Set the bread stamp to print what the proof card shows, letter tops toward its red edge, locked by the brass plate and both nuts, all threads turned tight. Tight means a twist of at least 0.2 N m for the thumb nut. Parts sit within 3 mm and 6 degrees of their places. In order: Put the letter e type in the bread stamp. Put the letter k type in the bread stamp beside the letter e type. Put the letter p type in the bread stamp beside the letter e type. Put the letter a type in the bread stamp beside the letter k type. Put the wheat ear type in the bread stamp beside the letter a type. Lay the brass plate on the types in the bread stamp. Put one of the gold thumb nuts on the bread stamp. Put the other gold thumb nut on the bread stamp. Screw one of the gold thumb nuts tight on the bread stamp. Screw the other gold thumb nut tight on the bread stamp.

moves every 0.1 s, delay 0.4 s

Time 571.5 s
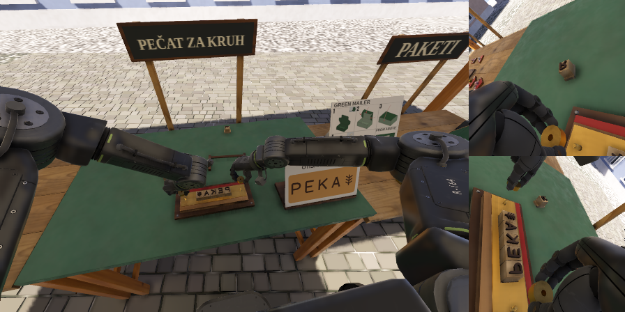C547 R506623341500600500412500548019t512523604i520554605m505555605r491536547l482535542e595560309 L454627331500600500591500458020t513478604i519446605m505445605r491464547l482465542e424535296

Lt501483495i499509497
hold
hold
Rt500518494
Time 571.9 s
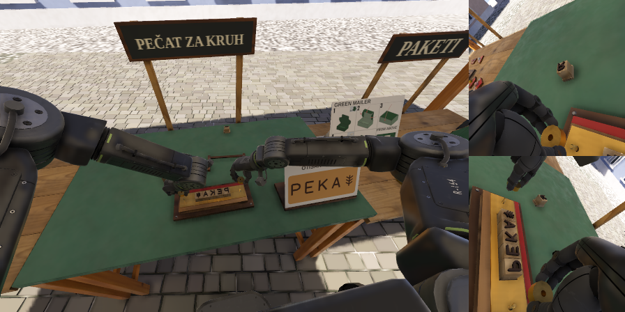C547 R505622340500600500412500548020t514522605i520554605m505555605r491536547l482535542e595560307 L454627330500600500591500458020t513478604i519446605m505445605r491464547l482465542e423534295

L499499498
hold
hold
R500504499 L500503499
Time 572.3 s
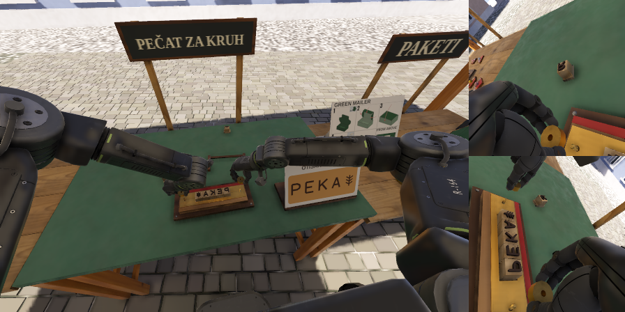C547 R505623340500600500412500548020t514522605i520554605m505555605r491536547l482535542e595560307 L453627330500600500591500458020t512478604i520446605m505445605r491464547l482465542e423534295

R500510499 L500509500
R500516499 L499515499
R500520499 L499519499
R499523499 L499517499
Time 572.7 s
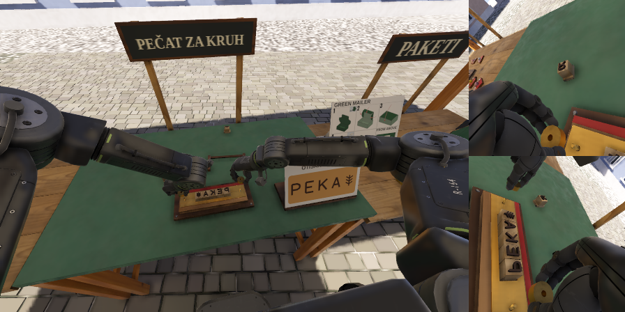C547 R505622340500600500412500548020t512522604i520554605m505555605r491536547l482535542e595560307 L453627330500600500591500458020t512478604i520446605m505445605r491464547l482465542e423534295

R499525498 L500513499
R499521498 L500509499
R500515498 L500507499
R500509499 L499506499
